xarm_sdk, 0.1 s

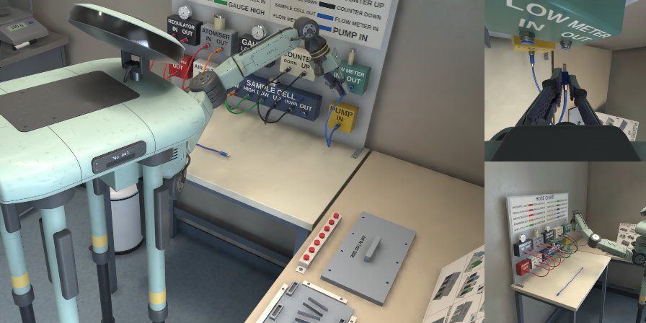R 927 -59 268, 42 -45 -79, 22 -79 57, 12. Base. Camera -461 -924 984, 62 57 -54, 71 -70 8
arm.set_servo_cartesian([926.9, -58.9, 268.3, 144.1, -13.5, 25.4])
arm.set_gripper_position(82)
base.move(0.0, 0.0, 0.0)

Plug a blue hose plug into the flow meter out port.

arm.set_servo_cartesian([936.3, -56.3, 268.7, 144.1, -13.8, 25.8])
arm.set_gripper_position(0)
